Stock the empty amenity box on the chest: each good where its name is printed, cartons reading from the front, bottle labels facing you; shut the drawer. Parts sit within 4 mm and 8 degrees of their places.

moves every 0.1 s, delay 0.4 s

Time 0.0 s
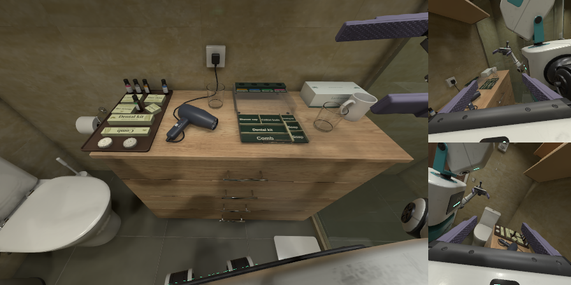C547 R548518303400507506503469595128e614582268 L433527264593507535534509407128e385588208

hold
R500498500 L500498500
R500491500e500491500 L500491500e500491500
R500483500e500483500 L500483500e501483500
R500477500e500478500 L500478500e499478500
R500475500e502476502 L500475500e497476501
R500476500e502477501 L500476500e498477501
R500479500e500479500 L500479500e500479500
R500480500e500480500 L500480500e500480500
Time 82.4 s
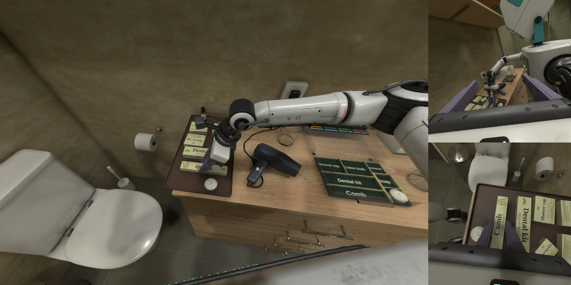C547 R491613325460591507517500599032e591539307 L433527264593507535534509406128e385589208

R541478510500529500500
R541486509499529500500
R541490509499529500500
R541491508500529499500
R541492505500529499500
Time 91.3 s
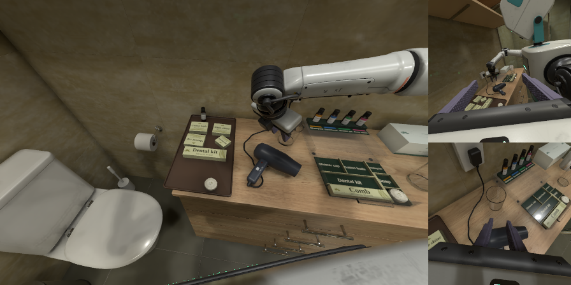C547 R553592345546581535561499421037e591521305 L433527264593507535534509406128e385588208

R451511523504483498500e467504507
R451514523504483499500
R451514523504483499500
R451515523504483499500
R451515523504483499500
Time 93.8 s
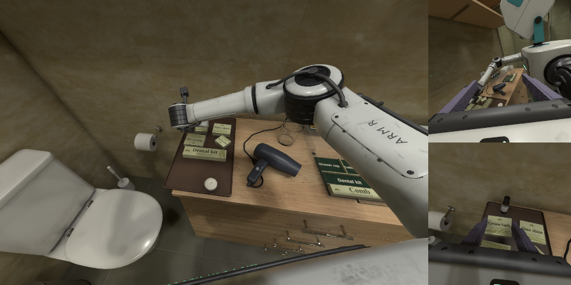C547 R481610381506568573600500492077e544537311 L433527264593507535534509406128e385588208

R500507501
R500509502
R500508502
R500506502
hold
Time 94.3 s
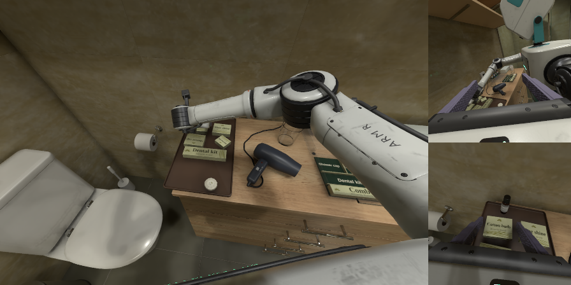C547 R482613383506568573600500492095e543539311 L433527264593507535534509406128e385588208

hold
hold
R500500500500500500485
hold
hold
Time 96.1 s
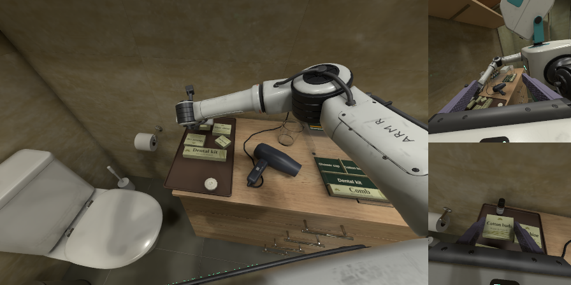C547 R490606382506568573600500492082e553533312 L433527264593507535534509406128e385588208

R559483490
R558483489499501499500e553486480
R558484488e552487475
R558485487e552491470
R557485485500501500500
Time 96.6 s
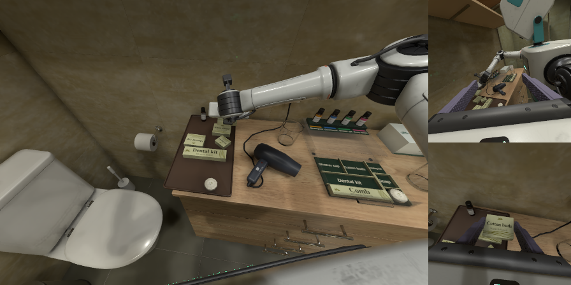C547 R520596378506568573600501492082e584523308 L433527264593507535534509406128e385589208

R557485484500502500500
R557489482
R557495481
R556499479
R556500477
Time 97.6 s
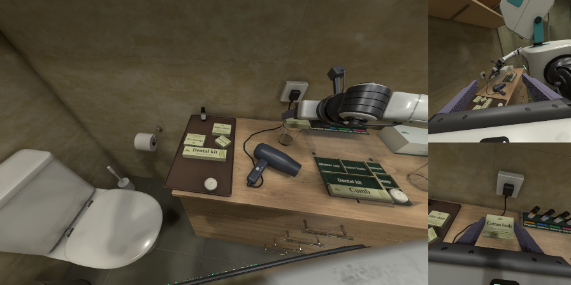C547 R583586358507568573600500490082e634533260 L433527264594507535534509406128e385588208

R549521472
R548524472e490518447
R547524472500501500500e487515452
R542523474
R535522478500501499500
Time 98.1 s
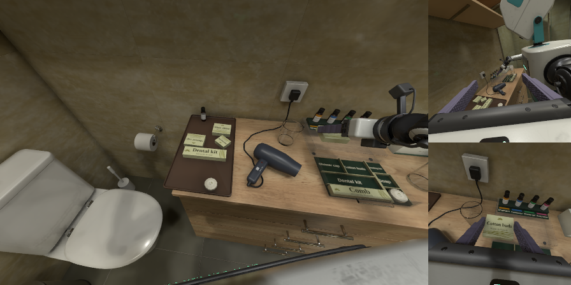C547 R611592343508568572599500489082e637549226 L433527264593507535534509406128e385588208

R526520484
R517516489
R509510494
hold
hold
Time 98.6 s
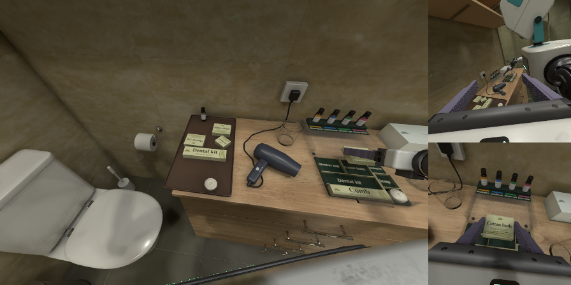C547 R631604331509568573599500487082e632553208 L433527264593507535534509406128e385589208

hold
R499509500
R499518499500501500500
R499517499e498508500
R499511500e498508499
R500507500e500502500
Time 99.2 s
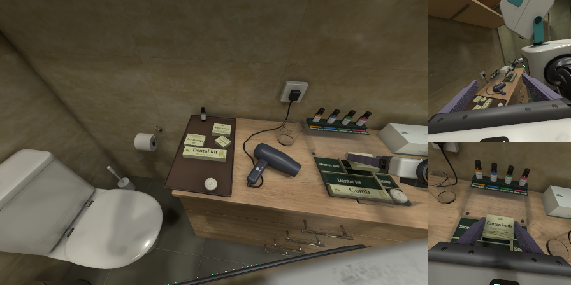C547 R635607329510568573599499487082e631553206 L433527264593507535534509406128e385589208

R500505500
hold
hold
hold
R500501500500500501505
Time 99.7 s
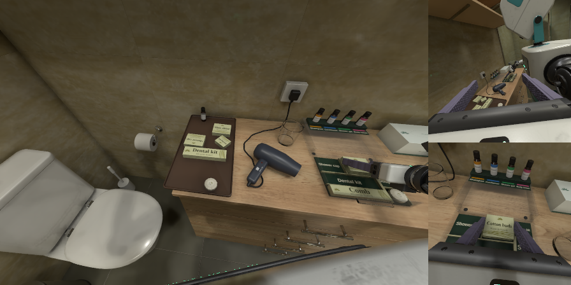C547 R634614329510568572599499486082e630555206 L433527264593507535534509406128e385588208

hold
hold
hold
hold
hold
hold
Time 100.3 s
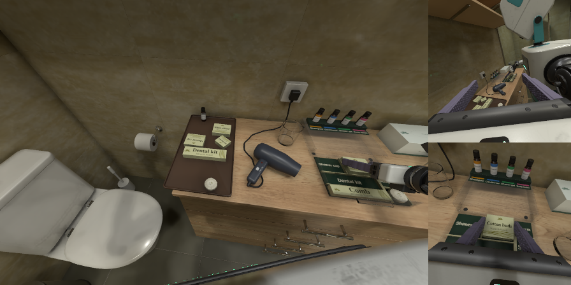C547 R634614329510568573599500486082e630555206 L433527264593507535534509406128e385588208

hold
R498490500500499500500
R493480501500498500500
R480476504499494500500
R467478507498490500500e505493509
R456479510498487500500e506496514
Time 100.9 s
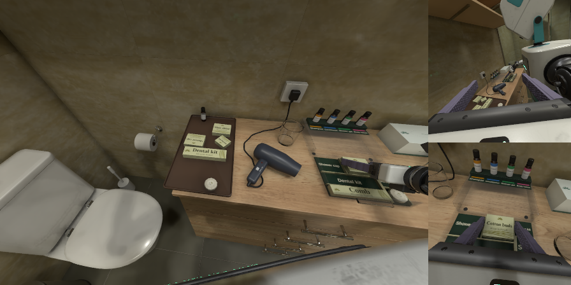C547 R634613329509568573599500487087e630554206 L433527264593507535534509406128e385588208

R450478511498486500500
R448478511498485500500
R447480511498485500500
R447482511498485500500e508492534
R446484511497484500500e508492537
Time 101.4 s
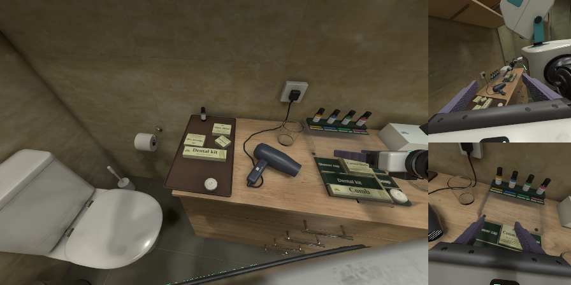C547 R615601333496570571600500506087e633550211 L433527264593507535534509406128e385589208

R445487512498484499500e507489540
R445490512498484499500e504487545
R445492511498484499500
R445493511498484500500
R445497512498484500500
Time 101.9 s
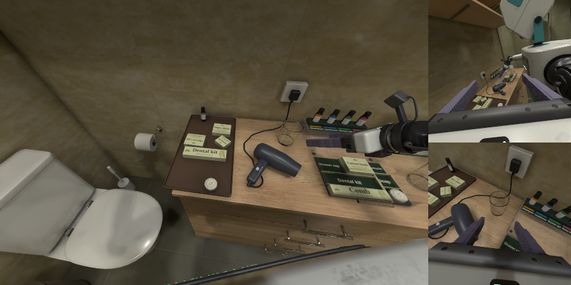C547 R585591339477574564594500534087e638545230 L433527264593507535534509406128e385588208

R446502512498484499500
R445505511498484499500
R445507511499484499500
R446509511499484498500e475486549
R447511511499484498500e469485548
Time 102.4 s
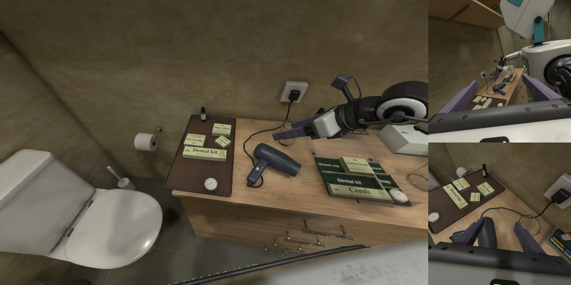C547 R555589345461577551579500561087e635535258 L433527264593507535534509406128e385588208

R448513511499485499500
R448515510499485499500
R448515510499485499500
R449516510499485498500
R449516511500485498500
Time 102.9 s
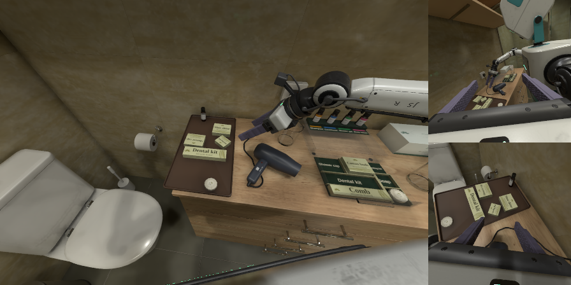C547 R525594351451580535557500582087e619527285 L433527264593507535534509406128e385588208

R450515511500486499500
R455514510500487499500
R461512508500488498500
R469510506500491499500
R478507504500494500500
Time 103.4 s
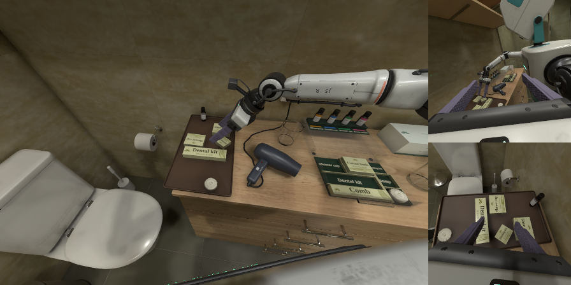C547 R496603356446582518532500595087e595532305 L433527264593507535534509406128e385588208

R489503503
R497500501
hold
hold
R496502502500500500481
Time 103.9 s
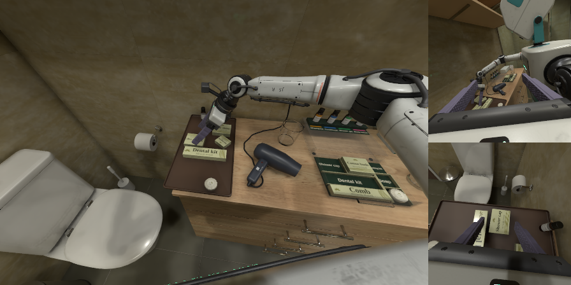C547 R481608359445583509517501599087e579538311 L433527264593507535534509406128e385588208

R491504503
R488505502501499500500
R489504503
R489504503e488498502
R490504503e488498502
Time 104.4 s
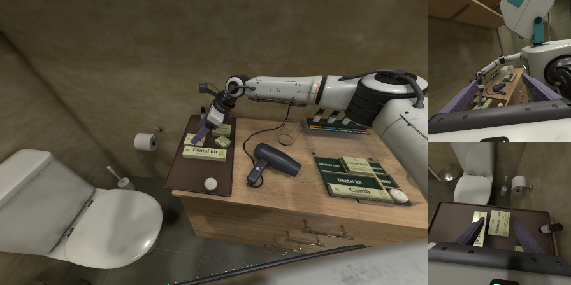C547 R479609360445583509517501599087e577538311 L433527264593507535534509406128e384588208

R493504502e491502502
R498505501e496504501
R500505501e499503500
R500506500e499503500
Re500503500
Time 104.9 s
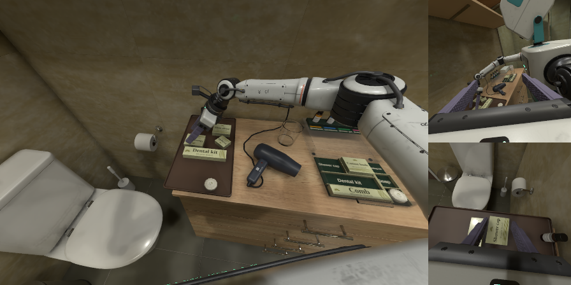C547 R474611361445583509516500599068e571539312 L433527264593507535534509406128e385588208

hold
hold
hold
R501501500
R501502499499500500500
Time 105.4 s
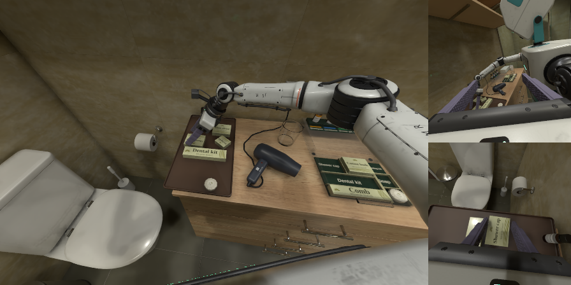C547 R474613361445583510516500599068e571540312 L433527264593507535534509406128e385588208

R500504499
R500505500
R500504500
R500503500
hold
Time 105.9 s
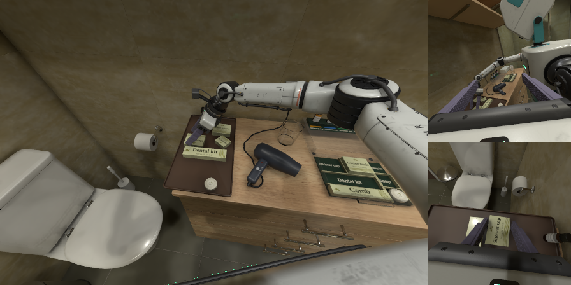C547 R474614361445583509517500599068e570541312 L433527264593507535534509406128e384588208

R500501500
hold
hold
R500500500500500500494
hold
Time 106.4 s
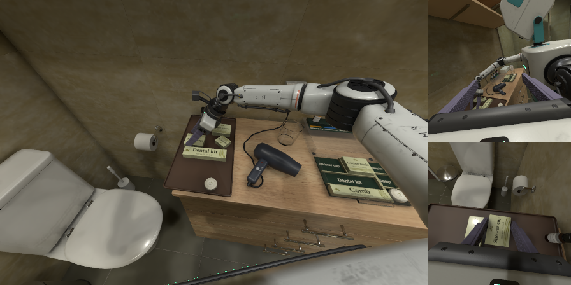C547 R474616361445583509516500599068e570542312 L433527264593507535534509406128e385588208

hold
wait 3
R502489499500501500500
R506478499500504500500
R517473497500511500500
R529475494499518500500
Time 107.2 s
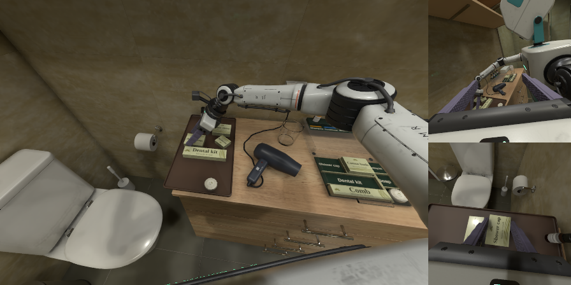C547 R474616361445583509516500599063e570542312 L433527264593507535534509406128e385588208

R539477492499524500500
R544480491499528500500
R545481490499529500500
R545481490498529501500
R546482490498530501500
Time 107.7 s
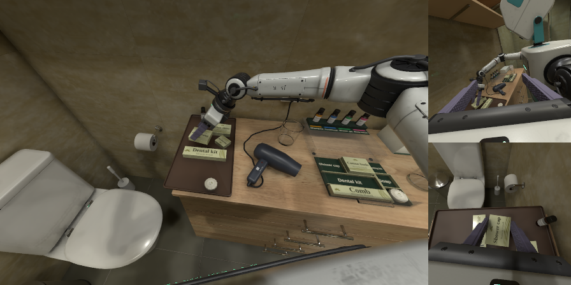C547 R486603359449583523541501591063e584528309 L433527264593507535534509406128e385588208

R547483490499530500500
R546485490499530500500
R547489490499530500500e517492485
R547494490499529500500e515494486
R547498490499529500500e514498488
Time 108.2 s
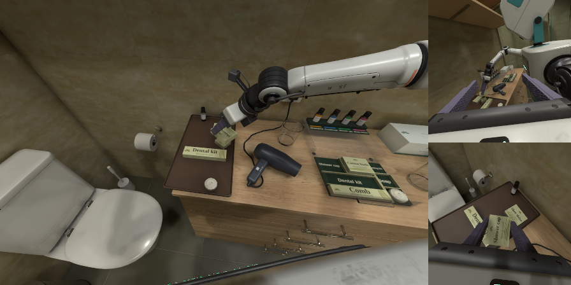C547 R509593354464583543580503560063e599517300 L433527264594507535534509406128e384588208

R547499490499530500500e513501490
R548499490499530500500e510501491
R548500489500530500500e509501492
R548500489500530500500e508501492
R547500489500530500500
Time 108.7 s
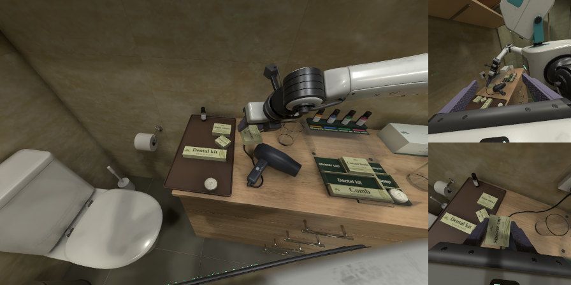C547 R536589348493583556600505504063e611514290 L433527264593507535534509406128e385588208

R547501489499530500500
R547500489500530500500
R547500488500529500500
R546501488500529500500e508502491
R546502488500529500500
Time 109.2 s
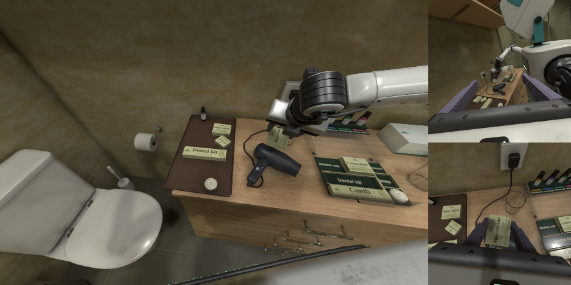C547 R562589342522583551587507451063e617516285 L433527264593507535534509406128e385588208

R546503489501529499500
R546507488501529499500
R545514488501529500500
R544521488501529500500
R541526489500526500500
